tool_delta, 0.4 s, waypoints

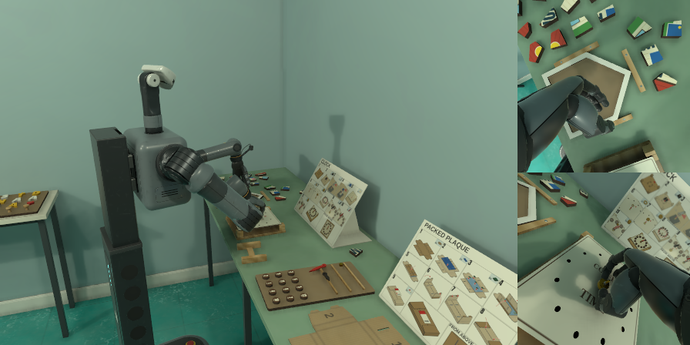R -32 789 1673, -4 100 5, 92 2 40, 7, tips 17 29 108, 25 60 108, 6 45 63, -14 43 56. L -75 722 1950, 42 70 -58, 28 -70 -65, 29, tips 17 -24 124, 26 -69 125, 6 -70 125, -15 -70 121. Base. Camera 830, -1 32 95, 100 2 0

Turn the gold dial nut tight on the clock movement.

R499498501495500572493t502506498i500496498m500500501r500500501 L500500500500500500499t500500500i500499500m500500500r500500500 B500500500
